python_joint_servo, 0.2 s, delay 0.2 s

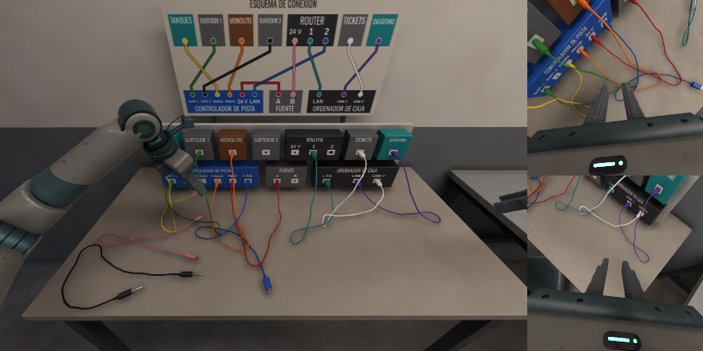R joints 109 96 -92 107 107 -75 -24, 503 -552 245, 47 34 -82, 58 -82 0, 30. L joints 68 40 -49 109 73 -100 18, 646 195 173, 28 -23 -93, -64 -77 -1, 30. Torso joints 648. Base. Head 0 36. Camera 139 -1 590, 81 0 -59, 0 -100 0
right.servo_j([1.899, 1.674, -1.602, 1.862, 1.874, -1.301, -0.417])
right.gripper.move(0.030)
left.servo_j([1.180, 0.693, -0.853, 1.898, 1.270, -1.740, 0.315])
left.gripper.move(0.030)
torso.move(0.648)
base.move(0.000, 0.000, 0.000)
head.move(-0.002, 0.628)

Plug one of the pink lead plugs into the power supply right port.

right.servo_j([1.898, 1.674, -1.602, 1.862, 1.873, -1.301, -0.417])
left.servo_j([1.089, 0.795, -0.878, 1.745, 1.335, -1.672, -0.183])
